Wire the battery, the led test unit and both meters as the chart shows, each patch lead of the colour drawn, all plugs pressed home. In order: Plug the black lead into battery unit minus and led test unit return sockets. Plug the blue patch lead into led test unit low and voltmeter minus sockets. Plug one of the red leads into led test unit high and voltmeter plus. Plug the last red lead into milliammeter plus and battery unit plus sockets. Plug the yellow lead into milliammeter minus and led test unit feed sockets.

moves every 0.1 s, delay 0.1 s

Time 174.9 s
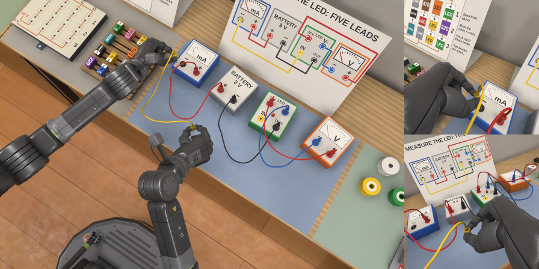C574 R490730318484571569597500523000t515537624i516557626m507545563r490543556l478542551e487728208 L472742377566572520526502403000t518463624i516443625m507455563r490457556l478459551e386712292

Lt502468484
L498500499
hold
hold
hold
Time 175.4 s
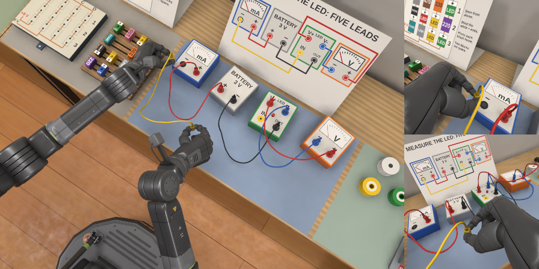C574 R490730318484571569597500523000t515537624i516557626m507545563r490543556l478542551e487728208 L471743377566572520526502404000t517463624i516443626m507455563r490457556l478459551e386713292

hold
hold
R500499499 L500498499t502469485
R501499498
hold
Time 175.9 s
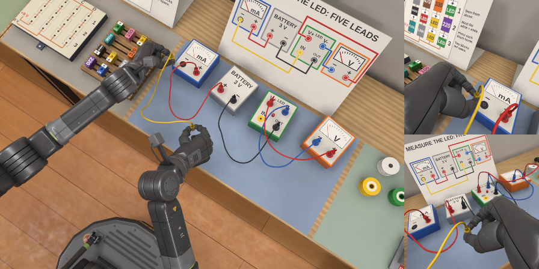C574 R490730318484571569597500523000t515537624i516557626m507545563r490543556l478542551e487728208 L471743377566572520526502404000t517463624i516443626m507455563r490457556l478459551e386713292

R500499499
hold
Rt506532485
L501498499
L504498499
L509499499500500501500
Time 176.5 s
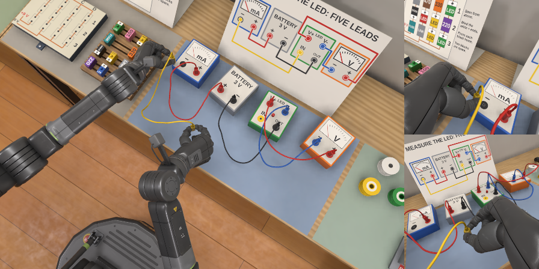C574 R490730318484571569597500523000t515537624i516557625m507545563r490543556l478542551e488728207 L472743377566572520526502404000t517463624i516443626m507455563r490457556l478459551e387712292

L513499499
L514498499500500502500t501469485i507533482
L511499499
L507500499
L502502500
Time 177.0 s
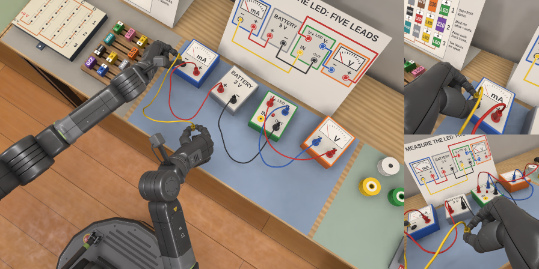C574 R491730318484571569597500523000t515537624i516557625m507545563r490543556l478542551e488728207 L478743377564574519526502404000t514463624i516443626m507455563r490457556l478459551e393707292

L500503501
L499503503
L499504504
L500504504t509470486
L500504501
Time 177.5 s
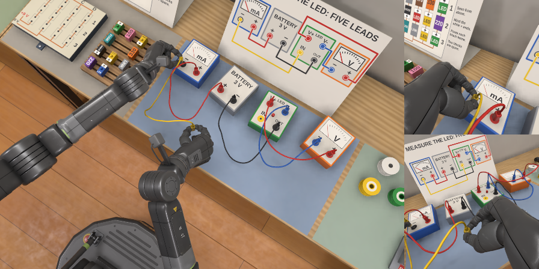C574 R490730318484571569597500523000t515537624i516557625m507545563r490543556l478542551e487728207 L478745378565574519526503404000t509462623i516443625m507455563r490457556l478459551e395705292

L499505499
L498506497t511469485
hold
hold
L498505499499500501500
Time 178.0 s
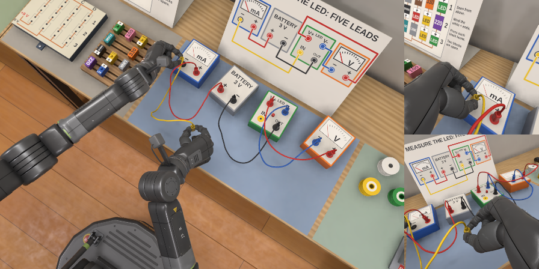C574 R490730318484571569597500523000t515537624i516557625m507545563r490543556l478542551e488728208 L479746378565573520526503404000t511463624i517444625m507455563r490457556l478459551e395705292

hold
hold
L498502499t512469485i506532483
L498498499
L498495498
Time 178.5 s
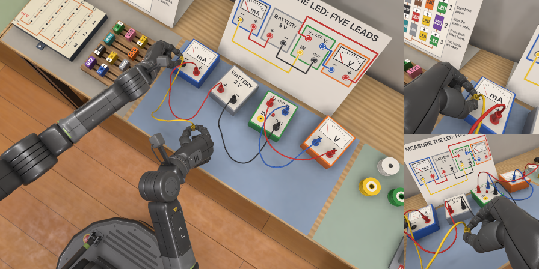C574 R490730318484571569597500523000t515537624i516557625m507545563r490543556l478542551e488728208 L478746379565574520526503403000t511463624i517444626m507455563r490457556l478459551e395704292

L500493497
L501493497
L501494497
L500496497
Lt502469485
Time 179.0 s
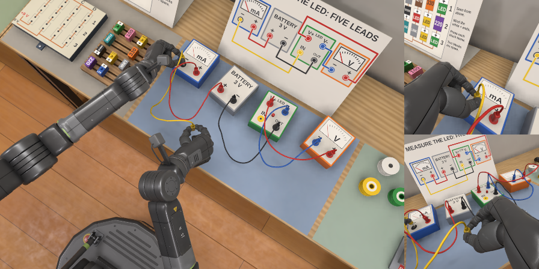C574 R490730318484571569597500523000t515537624i516557625m507545563r490543556l478542551e488728207 L479744378564574519526502403000t520463624i516444626m507455562r490457556l478459551e395705292

hold
hold
Lt500469485
hold
L499499499502500501500
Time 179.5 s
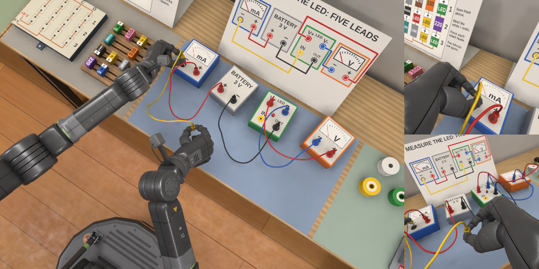C574 R490730318484571569597500523000t515537624i516557625m507545563r490543556l478542551e488728207 L479744378564574519526502403000t520463624i516444626m507455562r490457556l478459551e395705292

L498499498504500502500t499469485i507532482
L498499498505500503500
L497500498506500503500
L497500498506500503500
L497500498505500503500
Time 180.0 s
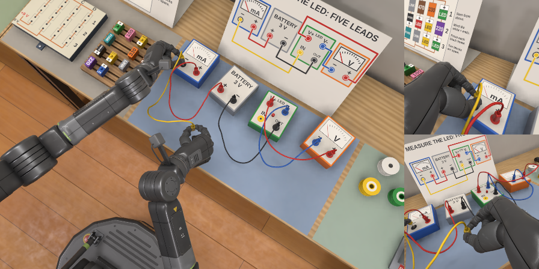C574 R490730318484571569597500523000t515537624i516557625m507545563r490543556l478542551e488728207 L478744377561575524526510404000t519463624i516443626m507455562r490457556l478459551e394708291

hold
L499499499
Lt499469485
hold
hold
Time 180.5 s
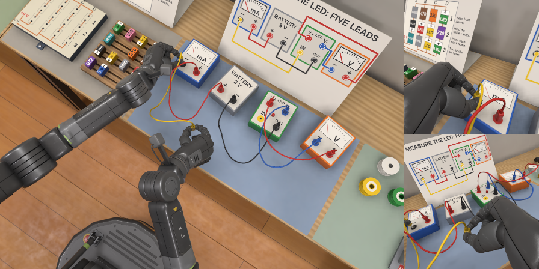C574 R490730318484571569597500523000t515537624i516557625m507545563r490543556l478542551e488728207 L478744377560576527525514404000t518463624i516443626m507455562r490457556l478459551e394708290

hold
hold
hold
hold
hold
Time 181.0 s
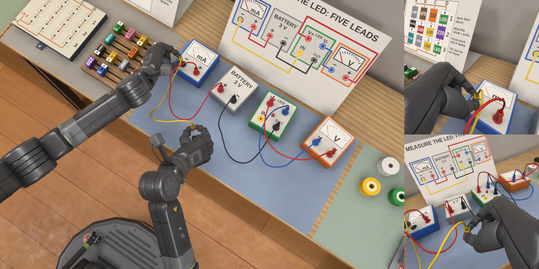C574 R490730318484571569597500523000t515537624i516557625m507545563r490543556l478542551e488728207 L478744377560576527525514404000t513463624i516443626m507455562r490457556l478459551e394708290

hold
hold
Lt508470486
hold
hold
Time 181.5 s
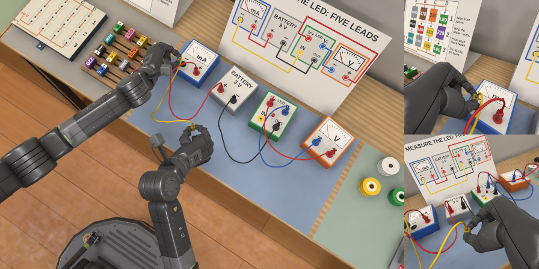C574 R490730318484571569597500523000t515537624i516557625m507545563r490543556l478542551e488728207 L478744377560576527525514404000t511463623i516443626m507455562r490457556l478459551e394708290

Lt509474489i506528485
L499498499499500499500t509477490i505526487
L499498499498500498500t508478492i504523489
L499498499497500498500t507479492i504521490
L500499499497500498500t506480493i503521491
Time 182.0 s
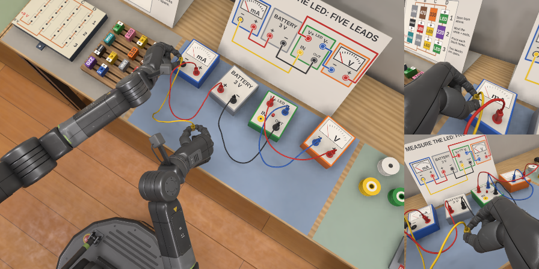C574 R490730318484571569597500523000t515537624i516557625m507545563r490543556l478542551e488728207 L478744377561575526526512404000t514465624i517444625m507455562r490457556l478459551e394708291

L500498499497500498500i502519491
L500498498497500498500t505480493i503519492
L500497499498500498500
L499498499498500498500i494519490
L499498499498500498500t510483494i492519490
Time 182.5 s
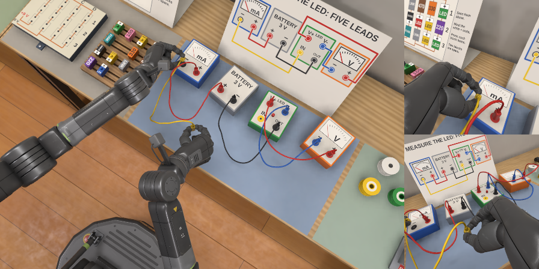C574 R490730318484571569597500523000t515537624i516557625m507545563r490543556l478542551e488728207 L478744377563574522526507404000t512461623i528447625m507455562r490457556l478459551e394708291

L499499499498500499500t506483494i494516493
Li502519492
Lt501479493
Lt501480492i504520491
Lt501480492
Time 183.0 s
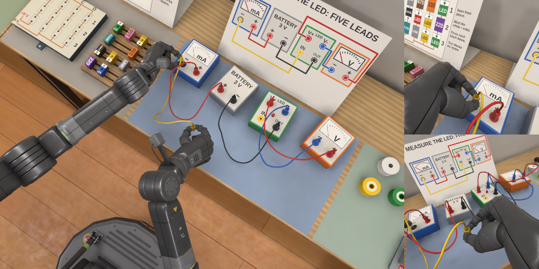C574 R490730318484571569597500523000t515537624i516557625m507545563r490543556l478542551e488728207 L478744377564574520526504404000t512465624i516444625m507455562r490457556l478459551e394707291

hold
Lt503481493
hold
hold
Lt505482494
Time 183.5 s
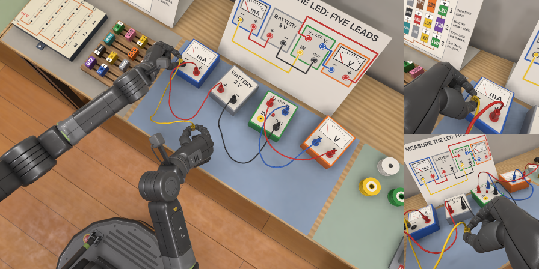C574 R490730318484571569597500523000t515537624i516557625m507545563r490543556l478542551e488728207 L478744377564574521526504404000t505464623i516445625m507455562r490457556l478459551e394707291

hold
hold
L499498499
hold
hold
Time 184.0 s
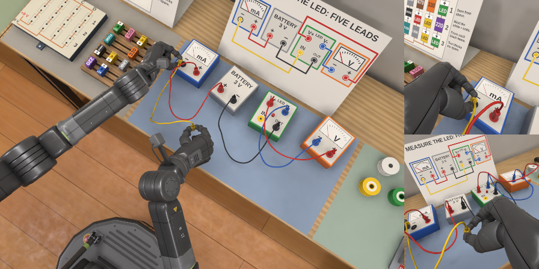C574 R490730318484571569597500523000t515537624i516557625m507545563r490543556l478542551e488728207 L478744377564574521526504404000t501463622i517448624m507455562r490457556l478459551e394707291

Lt515482495i502514494
hold
hold
hold
hold
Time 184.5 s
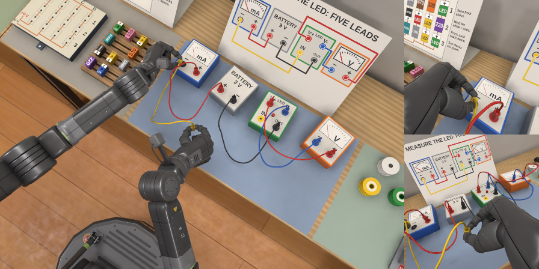C574 R490730318484571569597500523000t515537624i516557625m507545563r490543556l478542551e488728207 L478744377564574520526504404000t504464623i517447625m507455562r490457556l478459551e394707291

Lt511482494
hold
hold
L499497499
Le498497503
L499497499t510482495i503516493
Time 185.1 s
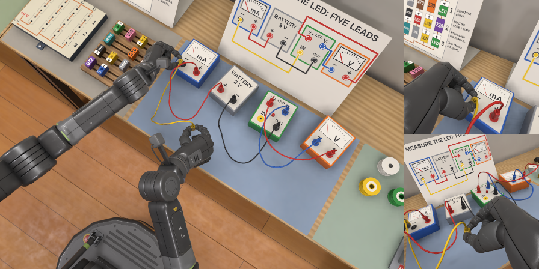C574 R490730318484571569597500523000t515537624i516557625m507545563r490543556l478542551e488728207 L478744377564574520526504404000t504464623i517447625m507455562r490457556l478459551e393707291

L499497500
hold
Lt509482495
hold
hold
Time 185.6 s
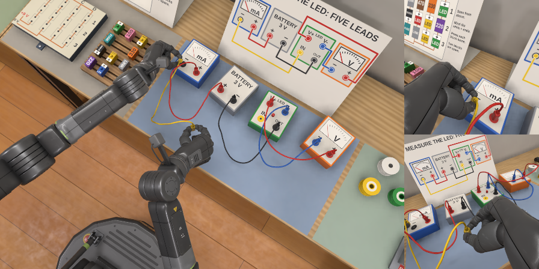C574 R490730318484571569597500523000t515537624i516557625m507545563r490543556l478542551e487728207 L478743377564574521526504404000t504464623i517447625m507455562r490457556l478459551e393707292

R499499499
R497499499 L496498499 B501501497
R495499500500499500500 L492499499500499500500 B502503493
R492499501500497500500 L487499500500498500500t508482495 B503505489
R490499503500496500500 L483499500500497500500 B504506486
R488498502500496500500 L480499500500496500500 B505508483
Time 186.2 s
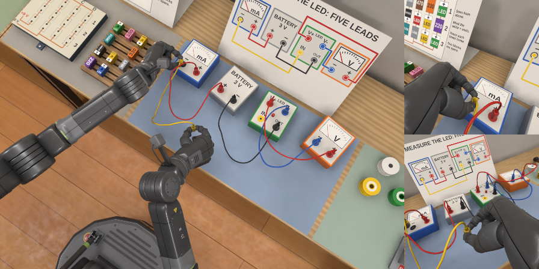C574 R491730318484571569597500523000t515537624i516557625m507545563r490543556l478542551e486728207 L478743376564574520525504403000t503464623i517448624m507455562r490457556l478459551e391710294

R487498502500496500500 L479499500500496499500 B506509481
R486499502500496500500 L477499500500495499500 B507509479
R486499503500496500500 L476499500500495500500 B507509479
R487499502500496500500 L478499500500495500500 B507509479
R488498502500495500500 L479499500500496500500 B506509480
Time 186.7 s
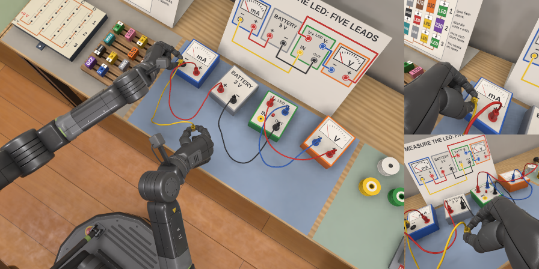C574 R491730318484571569598500522000t515537624i516557625m507545563r490543556l478542551e483728207 L478743377564574520526504403000t502463623i517448624m507455562r490457556l478459551e388717299

R488499501500496500500 L480498499500496500500 B505508482
R490499501500496500500 L483498499500497500500 B504507485
R492499500 L487499499500498500500 B504505488
R496499500500498500500 L491499500500498500500 B503504491
R498499500
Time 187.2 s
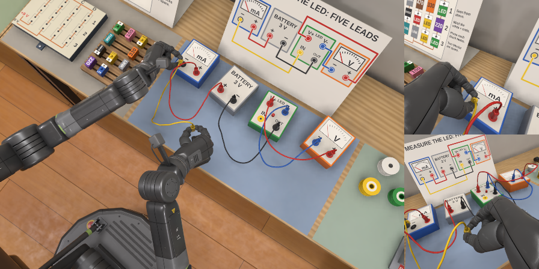C574 R491730318484571569598500522000t515537624i516557625m507545563r490543556l478542551e481729207 L479743376565574520525504403000t502463623i517448624m507455562r490457556l478459551e386720303

hold
hold
hold
Lt508483495
hold
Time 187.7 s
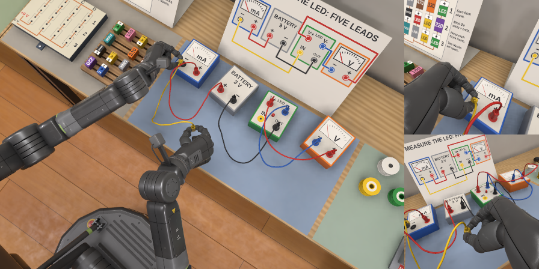C574 R491730318484571569597500522000t515537624i516557625m507545563r490543556l478542551e481729207 L478743376564574520526504404000t502463623i517448624m507455562r490457556l478459551e386720303

hold
L499498499
Lt515482495
hold
hold
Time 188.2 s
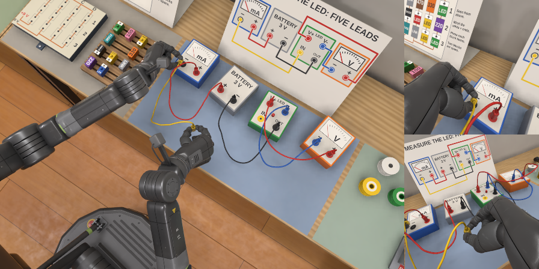C574 R491730318484571569597500522000t515537624i516557625m507545563r490543556l478542551e481729207 L478743376564574520526504403000t501462622i517449624m507455562r490457556l478459551e386720303

hold
hold
L500498500495499500500
L500498501489497500500
L500497503485496500500
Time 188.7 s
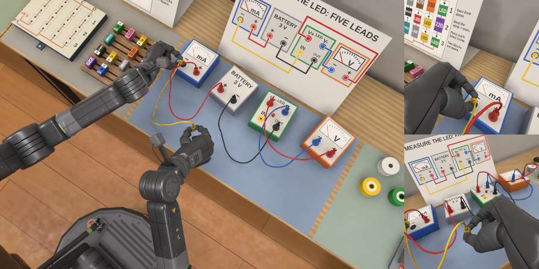C574 R491730318484571569597500522000t515537624i516557625m507545563r490543556l478542551e481729207 L478743377564574518527500404000t501462622i517449624m507455562r490457556l478459551e387719304

L500498503483496501500
L500497503482496501500
L501497502482495501500
L500497503482495501500
L500497503482496501500
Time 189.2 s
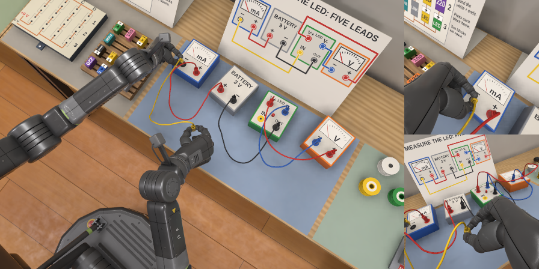C574 R491730318484571569597500522000t515537624i516557625m507545563r490543556l478542551e481729207 L479743378563577500534472410000t501462622i517449624m507455562r490457556l478459551e395710307

L500497502483496500500
L500498501485496500500
L499498500491497501500
L499498500496499501500
hold
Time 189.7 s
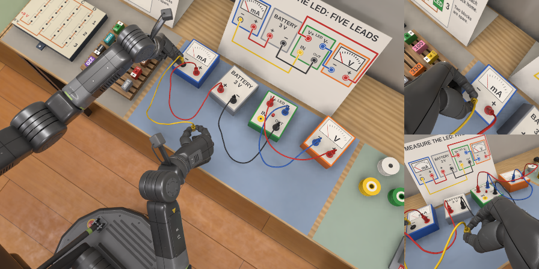C574 R491730318484571569597500522000t515537624i516557625m507545563r490543556l478542551e481729207 L479742378563576486539453421000t501462622i517449624m507455562r490457556l478459551e401700310

hold
hold
hold
L500502499
L500506499
L500506500
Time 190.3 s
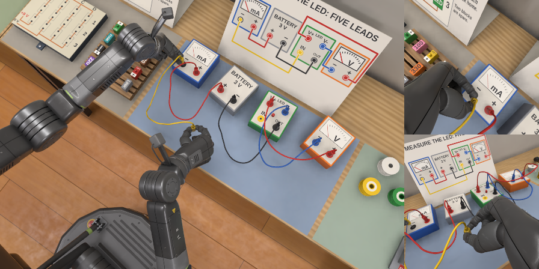C574 R491730318484571569597500522000t515537624i516557625m507545563r490543556l478542551e481729207 L479744379563576486539453421000t501462622i517449624m507455562r490457556l478459551e401700310

L499505502
L499503503
L499504502
L500504500
L500503498
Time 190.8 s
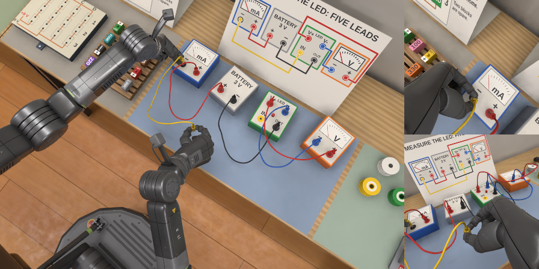C574 R491730318484571569597500522000t515537624i516557625m507545563r490543556l478542551e481729207 L479746380563576486539453421000t501462622i517449624m507455562r490457556l478459551e402698311

L499502498
hold
hold
L499504499
L499506499
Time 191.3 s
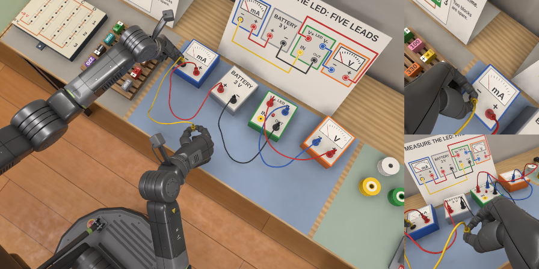C574 R491730318484571569597500522000t515537624i516557625m507545563r490543556l478542551e481729207 L479747380563576486539453421000t501463622i518450624m507455562r490457556l478459551e402698311

L499508500
L499509500
L499509499
hold
hold
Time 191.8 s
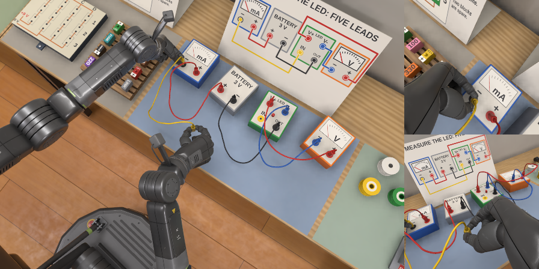C574 R491730318484571569597500522000t515537624i516557625m507545563r490543556l478542551e481729207 L479748380563576486539453421000t501463622i518451623m507455562r490457556l478459551e403697311

hold
L499505498i502511495
hold
hold
hold
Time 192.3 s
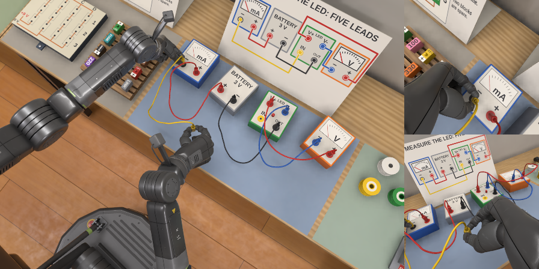C574 R491730318484571569597500522000t515537624i516557625m507545563r490543556l478542551e481729207 L479749380563576486539453421000t503463623i521450624m507455562r490457556l478459551e403697311

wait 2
L499507499
L498510499
L498512498
L498513498
L498513498
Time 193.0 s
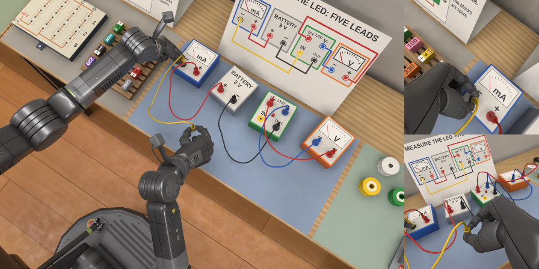C574 R490730318484571569597500522000t515537624i516557625m507545563r490543556l478542551e481729207 L479750380564576486539453421000t504463623i521451624m507455562r490457556l478459551e403697311

L498514498
L499511498
L498512498
hold
hold
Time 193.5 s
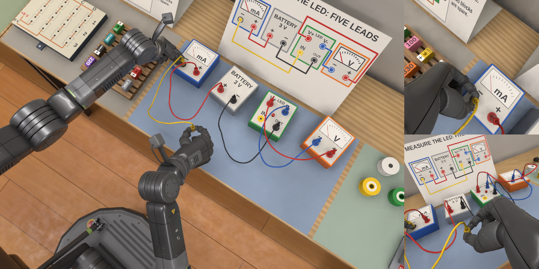C574 R490730317484571569597500522000t515537624i516557625m507545563r490543556l478542551e481729207 L479751381564576486539453421000t503463623i521452623m507455562r490457556l478459551e403697311

hold
L499507498t507490498i499506498
L499503498t500499500i500499500
L499501498t500501500
L499499497t501501500i500498500
L499496497t501502500i500498500
